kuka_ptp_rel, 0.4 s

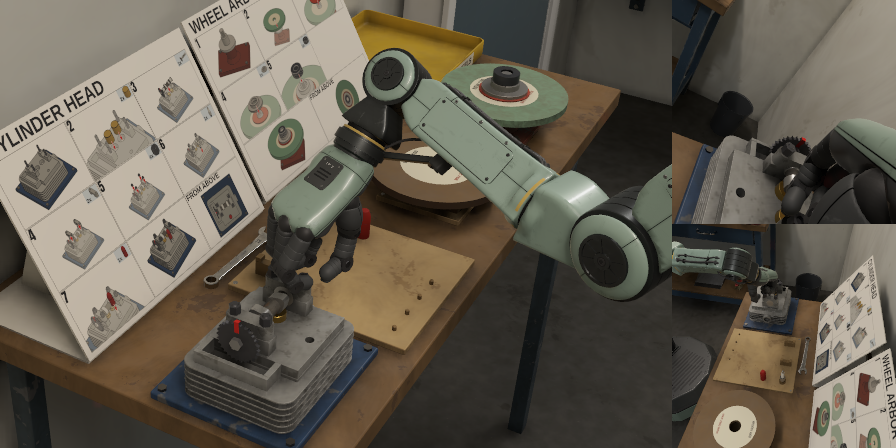R joints 0 27 78 42 -100 -79, 620 140 114, 0 7 -100, 3 100 7, 4, tips 25 40 128, 24 73 130, 8 52 90, -13 48 80. Torso joints 774. Camera -163 904 918, 59 -60 -55, -69 -72 5

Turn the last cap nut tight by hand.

PTP_REL {A1 -0.96, A2 2.50, A3 -3.86, A4 -0.32, A5 1.76, A6 -0.34}
GRIP(4.7)
SET_thumb({thumb_x -1.5, thumb_y -0.6, thumb_z 0.1})
